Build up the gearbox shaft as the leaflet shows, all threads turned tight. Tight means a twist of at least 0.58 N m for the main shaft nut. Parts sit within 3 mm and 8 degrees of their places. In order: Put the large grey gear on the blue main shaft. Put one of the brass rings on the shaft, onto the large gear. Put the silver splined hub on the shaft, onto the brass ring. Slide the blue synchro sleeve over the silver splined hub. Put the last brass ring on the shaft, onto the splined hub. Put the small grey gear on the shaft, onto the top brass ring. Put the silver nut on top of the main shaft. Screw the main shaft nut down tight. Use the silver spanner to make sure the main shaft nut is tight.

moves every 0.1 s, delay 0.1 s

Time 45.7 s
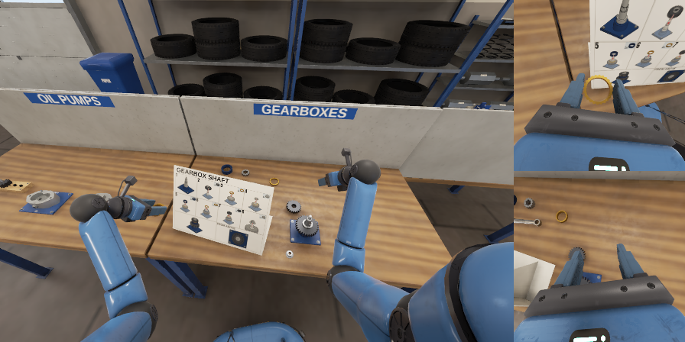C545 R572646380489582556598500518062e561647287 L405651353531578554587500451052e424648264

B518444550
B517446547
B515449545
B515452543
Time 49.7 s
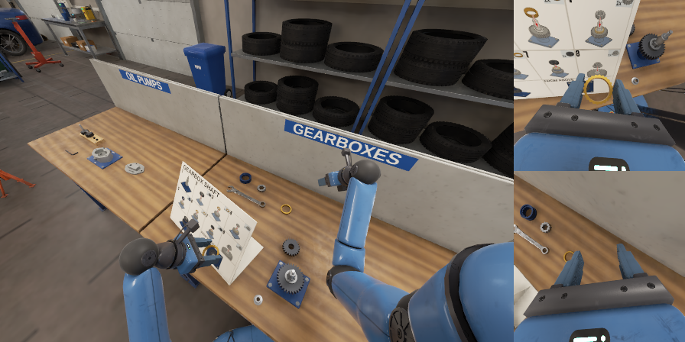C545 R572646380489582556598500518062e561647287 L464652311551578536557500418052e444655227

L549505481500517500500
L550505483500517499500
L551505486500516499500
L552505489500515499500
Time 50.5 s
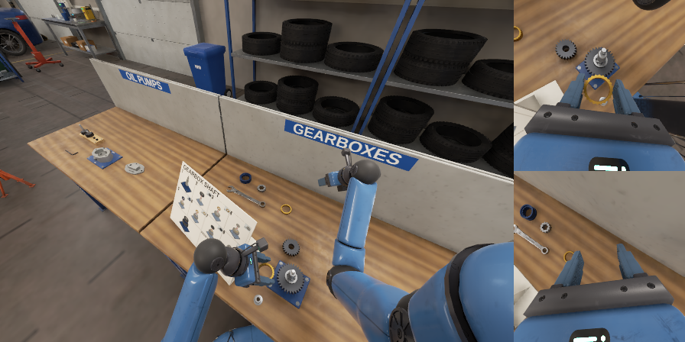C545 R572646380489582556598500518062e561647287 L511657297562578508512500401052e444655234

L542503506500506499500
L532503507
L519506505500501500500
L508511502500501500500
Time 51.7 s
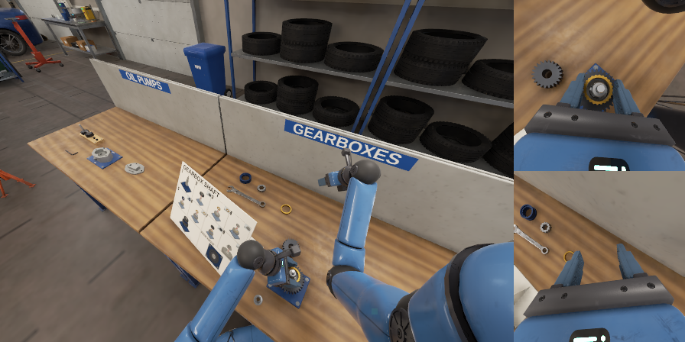C545 R572646380489582556598500518062e561647287 L531674299562578501502500400052e448655239

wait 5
L499500500
hold
L499501500
L499504500
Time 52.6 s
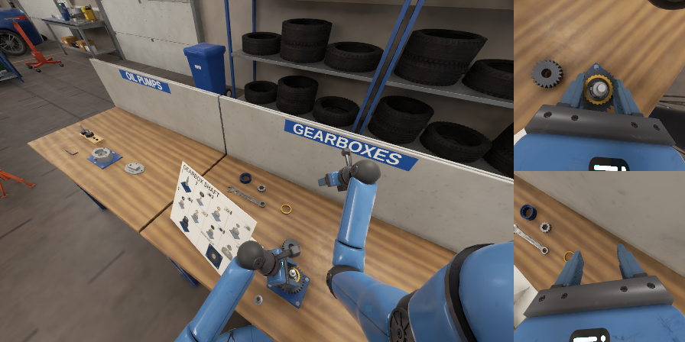C545 R572646380489582556598500518062e561647287 L531675300562578501502500400052e448655239

L499505500
L500505499
L500505499
L500506500
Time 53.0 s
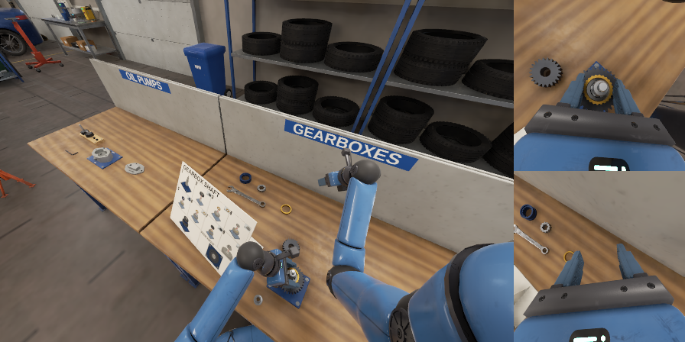C545 R572646380489582556598500518062e561647287 L531677300562578501502500400052e448655238

L500505500
hold
hold
L500502500500500500515
hold
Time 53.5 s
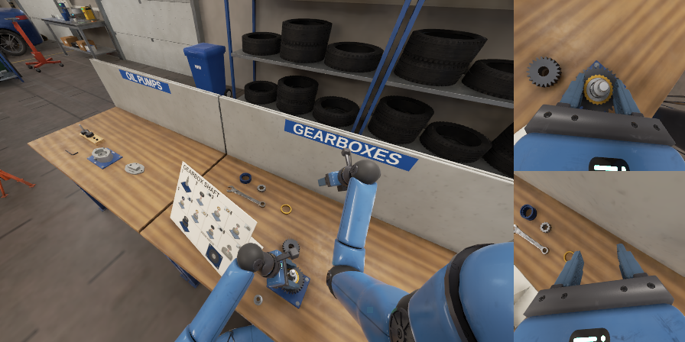C545 R572646380489582556598500518062e561647287 L531678300563578502502500400052e448655238

hold
L500501500
hold
hold
hold
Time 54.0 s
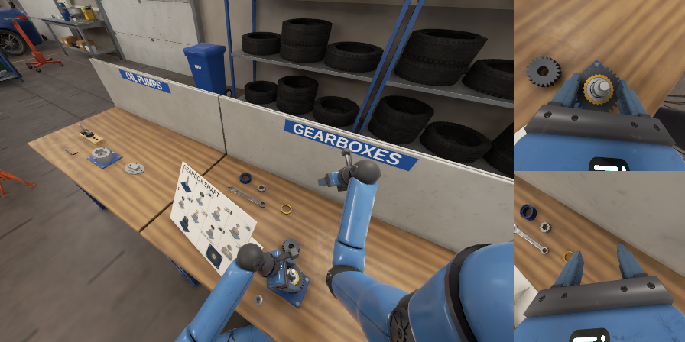C545 R572646380489582556598500518062e561647287 L531679300563578501502500400067e447655238

hold
L500494499
L500486499
L500473500
L500463500
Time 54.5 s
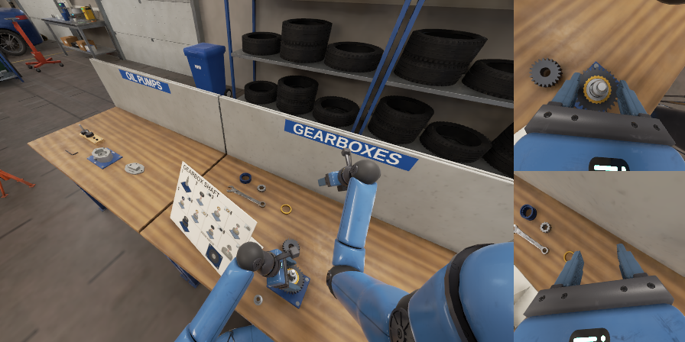C545 R572646380489582556598500518062e561647287 L531675299562578501502500400067e448655238

L496459499500499500500
R499500500 L491461496500497500500
R494502502500499500500 L483470494500496500500
R488506506500497500500 L473482492500495501500
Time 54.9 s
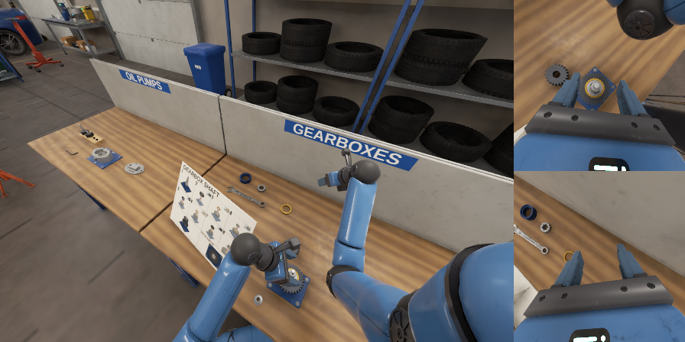C545 R571646380489582556598500519062e560647286 L528657298563578504505501400067e451655242

R477512511501494500500 L462495491500492501500
R467516516501492500500 L454503493500489501500
R461520518501491500500 L451509496499487501500
R458522520501491500500 L451512500499485501500
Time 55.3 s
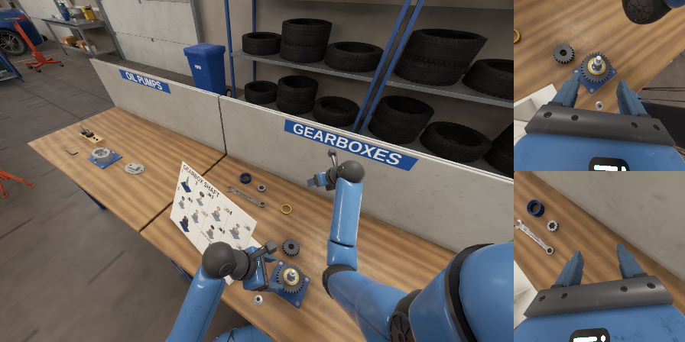C545 R562651385485582556596500526062e558647287 L513655295561579511517501401067e444655233

R457523521501490501500 L453513504500483501500
R458522521502490501500 L455512506500483501500
R458523521502491501500 L457511508500482501500
R457523521502491501500 L460510509500482501500
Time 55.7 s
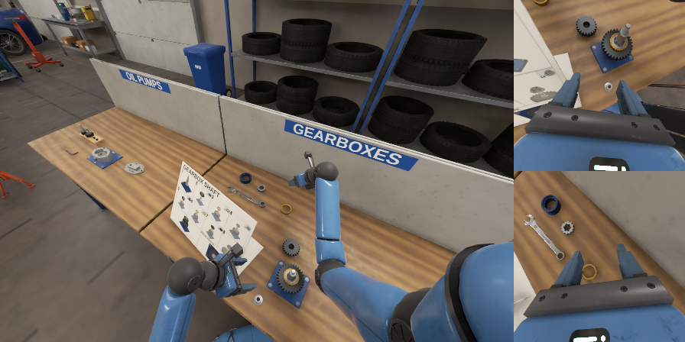C545 R541662395475580554591500542062e553647290 L490661297555579526543500410067e438654216

R457523521502491501500 L462509510500482501500
R457523521502492501500 L462508511500482501500
R458523521502492501500 L463508512500482501500
R459523521501492500500 L464507512499482501500
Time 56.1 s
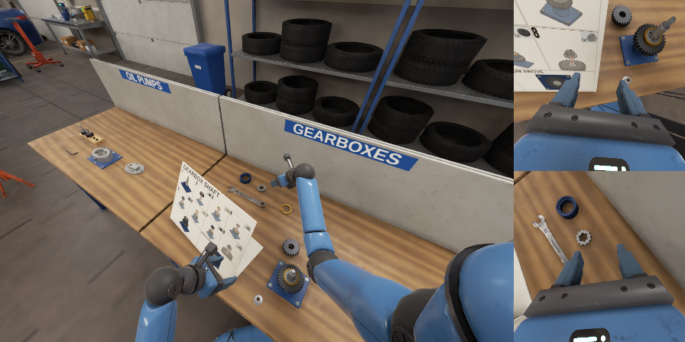C545 R522673405467579552585500553062e548644295 L473664301545580540566500425067e441651206

R462523520501493501500 L464506513499483501500
R466521517501495501500 L464504515500483501500
R476516511501497500500 L464503516500482501500
R487509507501498500500 L463503516499482501500
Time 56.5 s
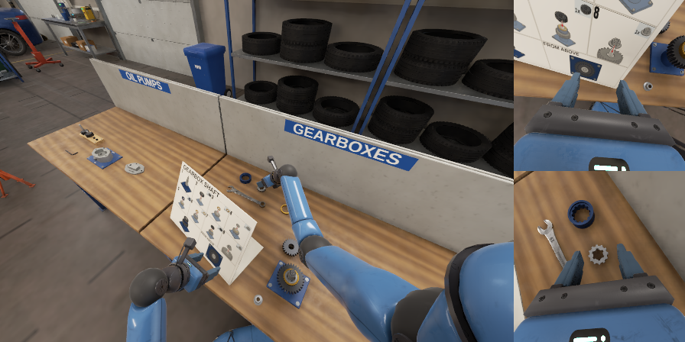C545 R507682412462578549580500561062e542638304 L459667306535581548581500442067e447651205

R495504503 L461503517499482501500
L460501519500483501500
R500500500 L461501520499484501500
L465500520499486501500
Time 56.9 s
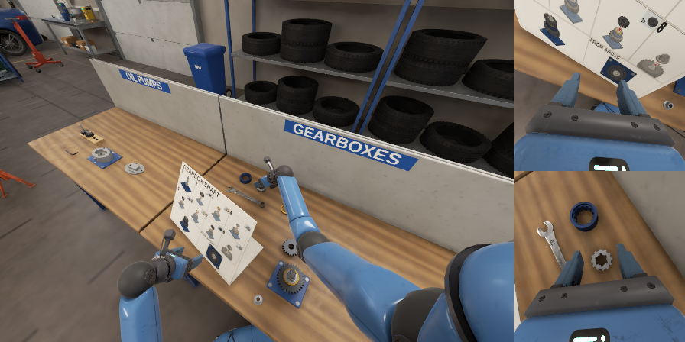C545 R504685414461578549578500562062e540636306 L441668314520581555594500466067e450653212

L474501515500490500500
L484502508500494500500
L492501503500497501500
hold
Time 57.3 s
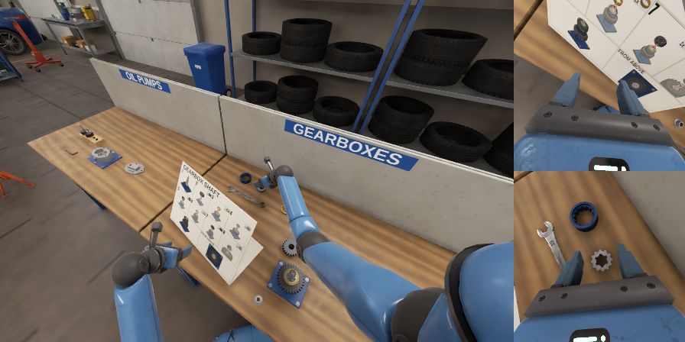C545 R504685414461578549578500562062e540636306 L429669321511582556598500482067e449654219

hold
hold
hold
R499506500
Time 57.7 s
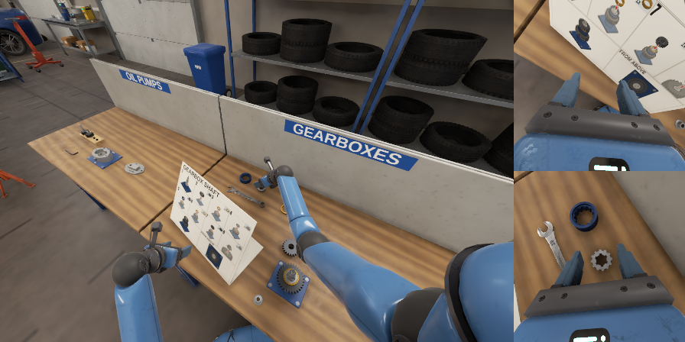C545 R504685414461578549578500562062e540636306 L429668321510582557598500482067e448654220

R499513500
R499519501
R499521501
R500516500
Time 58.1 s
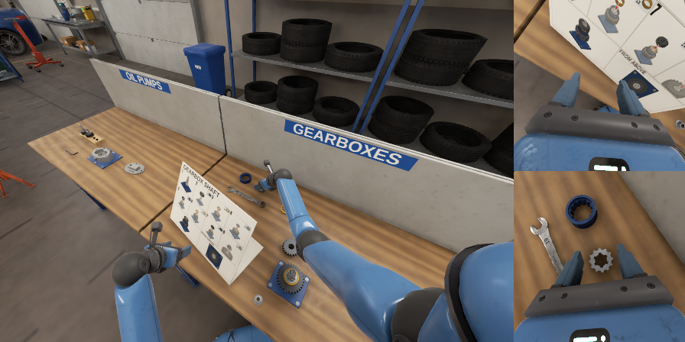C545 R503692414461578549578500562062e540635307 L429668321510582557598500482067e449654220

R500509500
hold
hold
hold
hold
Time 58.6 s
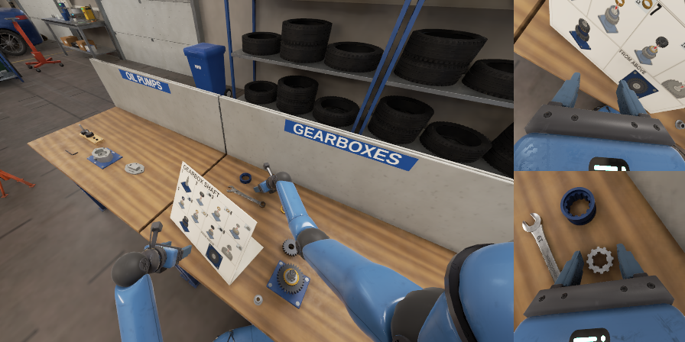C545 R503695414461578549578500562062e540634308 L429668321510582557598500482067e449654220

R500500499500500500460
R500500499500500500460
R500500500500500500460
hold
R500499500500500501460
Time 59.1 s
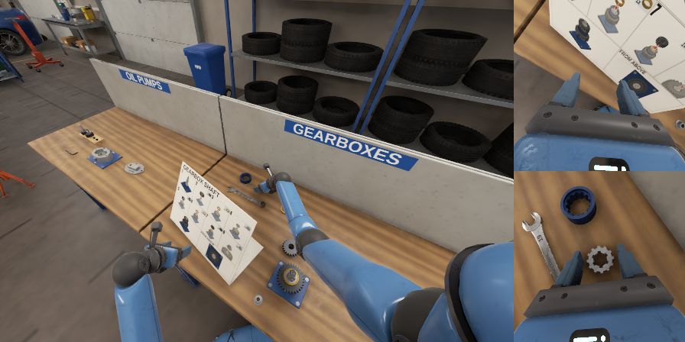C545 R503695414461578549578500562060e540634308 L429669321510582557598500482067e449654220

R500500500500500500460
R500500500500500500490
R500500500500500500490
R500500500500500500490
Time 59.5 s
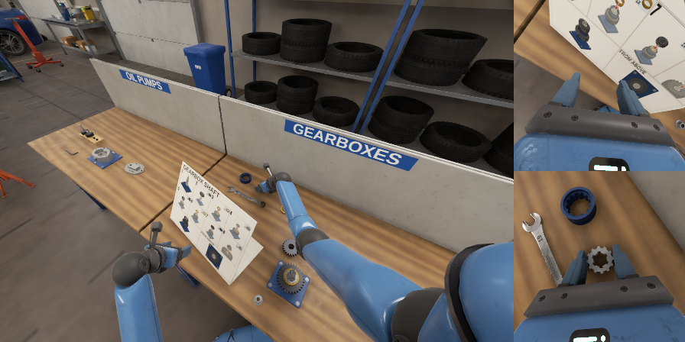C545 R503695414461578549578500562047e540634308 L429668321510582557598500482067e449654220

hold
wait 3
R500494500
R500486499
R500473496
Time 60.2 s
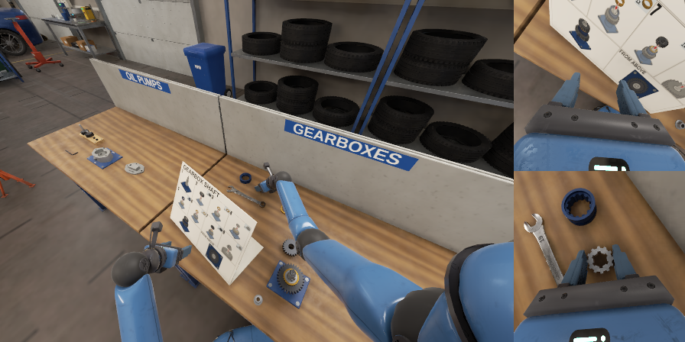C545 R503694414461578549578500562047e540634308 L429669321510582557598500482067e449654220

R500463491
R502458484500499500500
R503458476
R505460470
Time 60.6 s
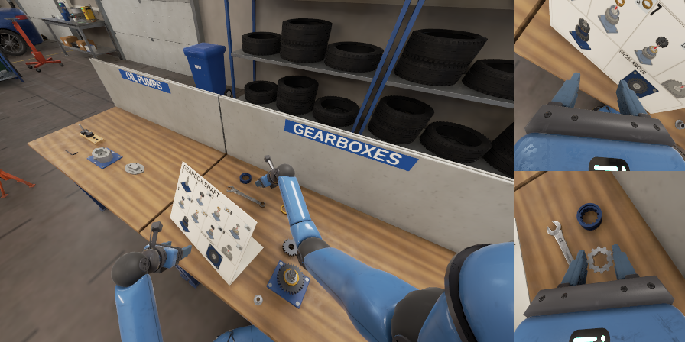C545 R504677409461578549578500562047e541638302 L429669321510582557598500482067e449654220

R506463465500499500500
R507467462
R508471460
R509474458499499500500
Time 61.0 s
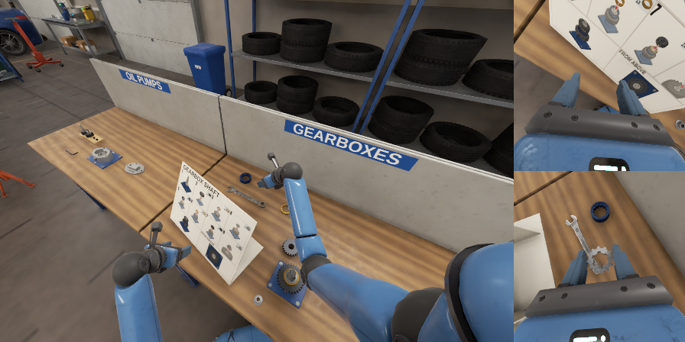C545 R507662393461578549578499563047e543645292 L429669321510582557598500482067e449654220

R509476456
R510479455
R510483455500499500500
R510489457
